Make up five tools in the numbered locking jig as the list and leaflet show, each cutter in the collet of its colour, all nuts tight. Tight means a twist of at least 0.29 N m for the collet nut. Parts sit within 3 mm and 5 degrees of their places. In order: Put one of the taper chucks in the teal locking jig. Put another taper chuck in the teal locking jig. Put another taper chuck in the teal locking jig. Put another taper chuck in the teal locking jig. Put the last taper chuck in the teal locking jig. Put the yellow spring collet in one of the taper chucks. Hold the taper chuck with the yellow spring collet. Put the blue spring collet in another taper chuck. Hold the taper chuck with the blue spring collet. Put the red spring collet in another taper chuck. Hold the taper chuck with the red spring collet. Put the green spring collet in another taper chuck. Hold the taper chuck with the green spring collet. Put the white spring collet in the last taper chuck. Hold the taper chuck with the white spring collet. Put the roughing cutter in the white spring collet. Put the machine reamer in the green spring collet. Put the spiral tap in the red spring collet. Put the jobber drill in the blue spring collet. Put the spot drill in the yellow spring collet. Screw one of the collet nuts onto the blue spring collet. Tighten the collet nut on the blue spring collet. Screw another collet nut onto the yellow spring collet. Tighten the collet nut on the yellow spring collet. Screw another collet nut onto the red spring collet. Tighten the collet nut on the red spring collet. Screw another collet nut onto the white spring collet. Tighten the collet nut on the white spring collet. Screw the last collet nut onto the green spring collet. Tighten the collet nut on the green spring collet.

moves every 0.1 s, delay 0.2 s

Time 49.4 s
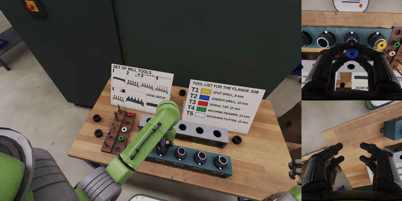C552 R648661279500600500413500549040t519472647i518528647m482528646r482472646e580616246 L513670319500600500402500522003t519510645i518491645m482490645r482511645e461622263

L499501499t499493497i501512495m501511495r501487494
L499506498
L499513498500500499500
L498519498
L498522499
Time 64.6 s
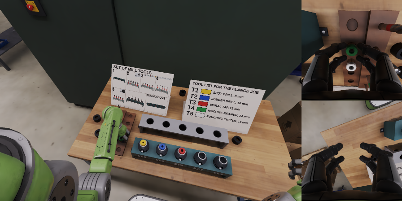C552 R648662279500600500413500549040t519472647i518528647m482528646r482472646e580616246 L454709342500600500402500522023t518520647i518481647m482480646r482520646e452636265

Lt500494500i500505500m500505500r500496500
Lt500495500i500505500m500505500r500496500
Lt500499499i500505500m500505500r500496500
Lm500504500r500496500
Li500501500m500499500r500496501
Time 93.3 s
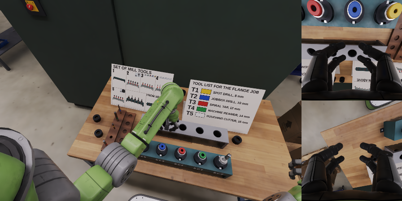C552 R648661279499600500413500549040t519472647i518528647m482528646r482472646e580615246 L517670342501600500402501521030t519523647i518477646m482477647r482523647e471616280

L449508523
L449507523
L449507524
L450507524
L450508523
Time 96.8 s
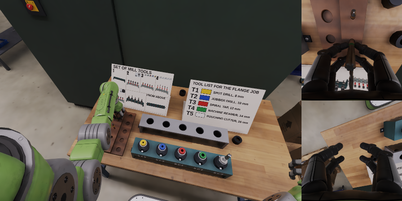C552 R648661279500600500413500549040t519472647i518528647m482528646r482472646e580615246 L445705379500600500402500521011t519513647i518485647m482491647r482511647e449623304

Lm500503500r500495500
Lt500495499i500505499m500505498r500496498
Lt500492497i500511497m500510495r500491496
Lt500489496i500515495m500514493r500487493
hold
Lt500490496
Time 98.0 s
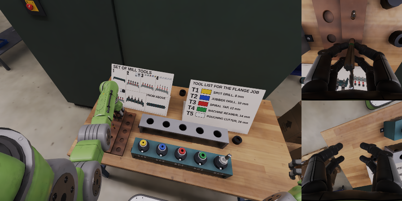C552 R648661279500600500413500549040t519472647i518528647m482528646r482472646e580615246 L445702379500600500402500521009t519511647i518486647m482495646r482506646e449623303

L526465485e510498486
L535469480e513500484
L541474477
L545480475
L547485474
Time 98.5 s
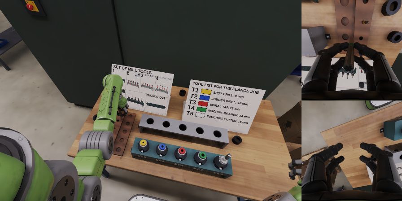C552 R648662279500600500413500549040t519472647i518528647m482528646r482472646e580615246 L456686373500600501402500521009t519511647i518486647m482495646r482506646e453623295

L548488474
L548491474
L548491474
L549492474
L548492473
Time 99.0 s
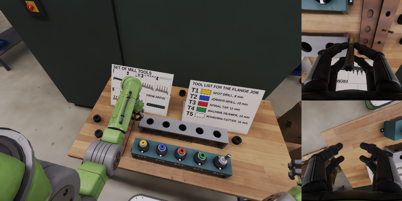C552 R648662279500600500413500549040t519472647i518528647m482528646r482472646e580615246 L479679360500600501402499521009t519511647i518486647m482495646r482506646e460622285

L548492473
L548491473
L548491473
L547491472
L547491473
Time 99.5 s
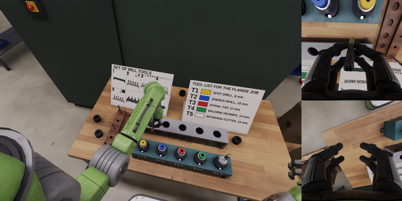C552 R648662279500600500413500549040t519472647i518528647m482528646r482472646e580615246 L504675347499600501402499521009t519511647i518486647m482495646r482506646e467620280

L546491472
L546491472t500491496i500514494
L546491471
L546491471e523493499
L545491471e524493499
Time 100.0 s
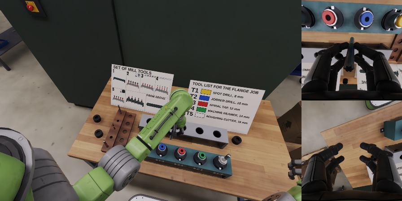C552 R648662279500600500413500549040t519472647i518528647m482528646r482472646e580615246 L529671333499600500402499521009t519511647i518486647m482495646r482506646e475616277

L545491471e526491499
L543490472500501499500e526489498
L540491472e526489498
L531493478e521491498
L522495484e515494499
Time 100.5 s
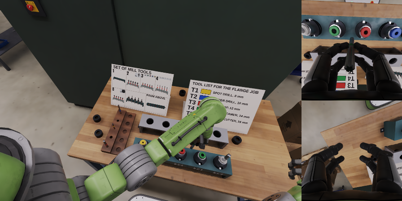C552 R647662279500600500413500549040t519472647i518528647m482528646r482472646e579615246 L552667318499600500402499522009t519511647i518486646m482495646r482506646e488611276

L510496491e508497500
Le503499501
L498499499
hold
hold
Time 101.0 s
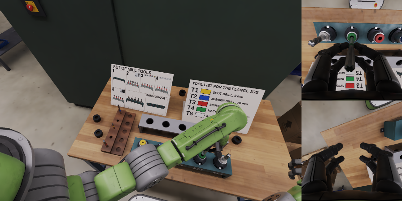C552 R647662279500600500413500549040t519472647i518528647m482528646r482472646e579615246 L562664312500600500402500522009t519511647i518486646m482495646r482506646e494608275

L499502499
L499506499499500500500
L499506499
hold
hold
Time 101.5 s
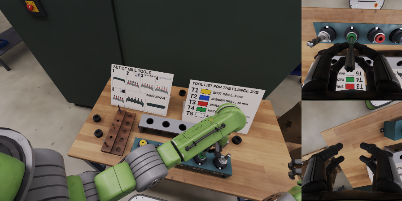C552 R647662279500600500413500549040t519472647i518528647m482528646r482472646e579615246 L562666311500600500402500522009t519511647i518486646m482495646r482506646e494609275

hold
L498503499
L499508499501500500500
L499514499
L499518500
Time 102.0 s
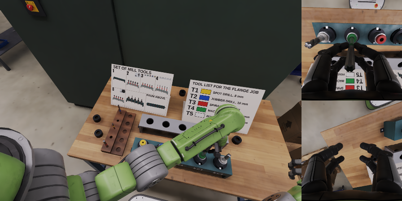C552 R647662279500600500413500549040t519472647i518528647m482528646r482472646e579615246 L562668311500600499402500522009t519511647i518486646m482495646r482506646e494609276

L498519499
L498517499t500493498i500511496m500510496r500491496
L499510499t500498499i500504499m500504499r500497499
L499503500500499499500t500501500i500499500m500499500r500501500
Li500498500r500501500
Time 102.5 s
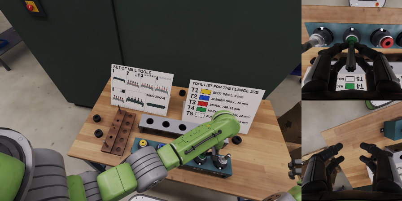C552 R647662279500600500413500549040t519472647i518528647m482528646r482472646e579615246 L562677311500600500402500522009t519512647i518487646m482495647r482506646e494613275

L499499499t500501500i500498500m500498500r500502500
Lt500502500i500497500m500498500r500502500
Lt500505499i500495500m500493500r500507500
Lt500510499i500489500m500485500r500513500
Li500492500m500486500r500512500
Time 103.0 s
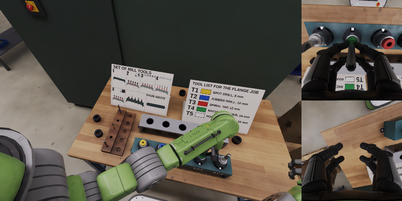C552 R647662279500600500413500549040t519472647i518528647m482528646r482472646e579615246 L563677312501600500402501521015t519515647i518483647m482492647r482509647e494614275

Lt500504500i500496500
L498499501i500501500r500504500
L495499508
L491499518501500501500t500499500i500502500r500501500
L485498532r500499500
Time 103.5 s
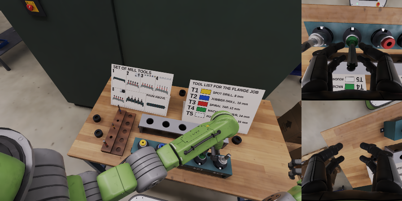C552 R647662279500600500413500549040t519472647i518528647m482528646r482472646e579615246 L563677312501600500402501521031t519523647i518476647m482478647r482522647e494614275

L481497542i500501500r500499500
L478498548
L476498550
L471498547m500501500
L465498542
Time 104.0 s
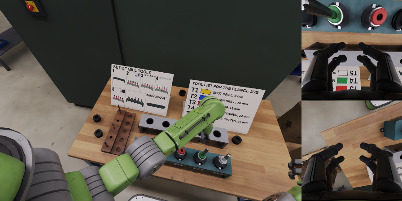C552 R647662279500600500413500549040t519472647i518528647m482528646r482472646e579615246 L555676332500600500402500521028t519522647i518478647m482477647r482522647e493612283

L459499532
L454500524
L450502514
L448503506e472514492
L446503498500500500500e470516485
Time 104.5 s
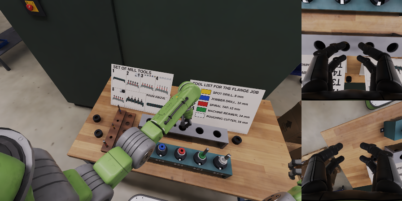C552 R647662279499600500413500549040t519472647i518528647m482528646r482472646e579615246 L535676350500600500402500521028t519522647i518478647m482478647r482522647e486613291

L445504493e469516481
L444504490
L443505489
L444505489
L444505489
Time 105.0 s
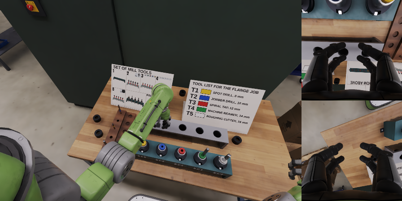C552 R648662279499600500413500549040t519472647i518528647m482528646r482472646e580615246 L508679348501600501402501521028t519522647i518478647m482478647r482522647e470621282

L443505489
L443505489
L444505489
L444505489
L444505489
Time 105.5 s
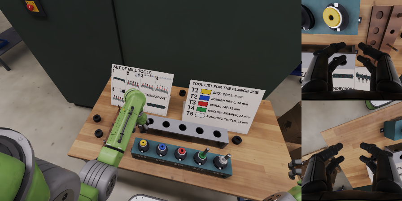C552 R648662279499600500413500549040t519472647i518528647m482528646r482472646e580615246 L480681343501600501402501521028t519522647i518478647m482478647r482522647e458625270

L444505490
L445507490500501501500
L445509489
L448514490
L454518491
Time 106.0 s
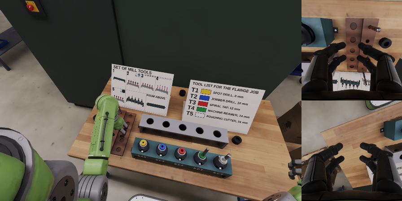C552 R648662279500600500413500549040t519472647i518528647m482528646r482472646e580615246 L451684339501600501403501522028t519522647i518478647m482478647r482522647e452627262

L468520494
L482519497
L493512499
hold
hold
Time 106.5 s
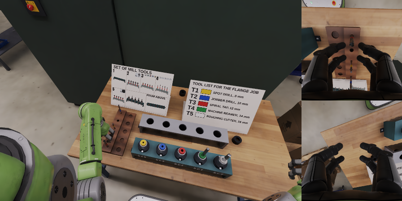C552 R648662279500600500413500549040t519472647i518528647m482528646r482472646e580615246 L435693336500600500403500522028t519522647i518478647m482478647r482522647e451631260

hold
hold
L500507499t500497500i500503500m500503500r500497500
L500514498499500500500i500504499m500504499r500496499
L500521498t500494498i500509497m500510497r500491497
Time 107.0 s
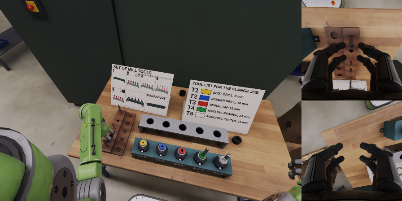C552 R648662279500600500413500549040t519472647i518528647m482528646r482472646e580615246 L435693336500600501403500522028t519522646i518478647m482478647r482522647e451631260

L500523499t500499500i500501500m500501500r500499500
L500522499t500497499i500504499m500504499r500496499
L500515499t500500501i500498501m500499501r500502501
L499507499t500497501i500503501m500503501r500498501
Lt500497501r500498501
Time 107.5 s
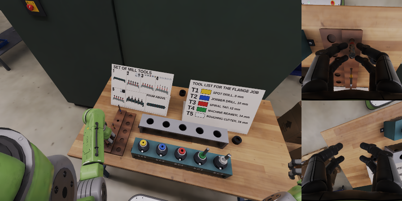C552 R648662279500600500413500549040t519472647i518528647m482528646r482472646e580615246 L435704335500600499403500522017t519517646i518484645m482485646r482516645e451634260

L499500499t500496501i500503501m500504501r500497501
Lt500495500i500505500m500505500r500496500
Lt500494500i500505500m500506500r500495500
Lt500499500i500502500m500506500r500495500
Li500500499m500506499r500495500
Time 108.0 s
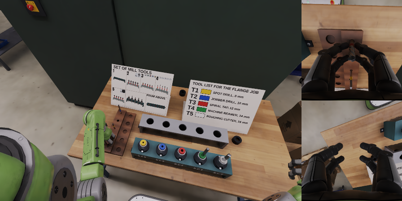C552 R648662279500600500413500549040t519472647i518528647m482528646r482472646e580615246 L435705335500600500403500522010t519512647i518487647m482489647r482513647e451634260

Lt500500499r500495500
Lm500503500r500495500
Lt500494498i500507498m500505498r500496498
L500498499t500493497i500510497m500508496r500494496
L500492499t500494498i500508498m500506497r500495497
L502483500m500506497
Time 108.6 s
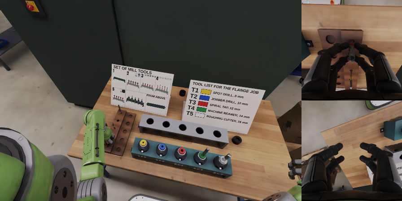C552 R648662279500600500413500549040t519472647i518528647m482528646r482472646e580615246 L435705335500600500403500522009t519512647i518487646m482494647r482507647e451634260

L509473501i500508497
L518466501500499500500i500509497m500506497r500494497
L530465502t500494498i500511496m500508497r500492497e503491500
L540467504t500492497i500512495m500509496r500491496e503493503
L548473505t500491496i500512495m500510495r500490495e504493506
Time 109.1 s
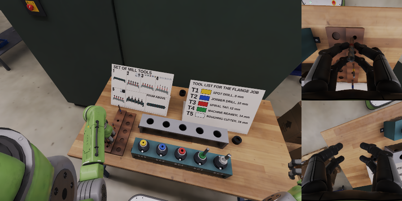C552 R648662279500600500413500549040t519472647i518528647m482528646r482472646e580615246 L439696335500600500402500522008t519511647i518487647m482495646r482508646e451631259

Re501504501 L552479505t500490496i500513494m500511494r500489495e505491508
L554483506i500514494m500512494r500488495
L555485505
L556485505
L556486504
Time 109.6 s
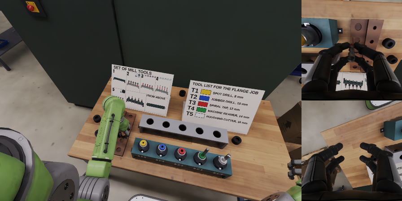C552 R648662279500600500413500549040t519472647i518528647m482528646r482472646e580617246 L463683338499600500402499521007t519511647i518488647m482496646r482507646e453628262

L556487501
L556486498
L555486493
L555486489
L553487484
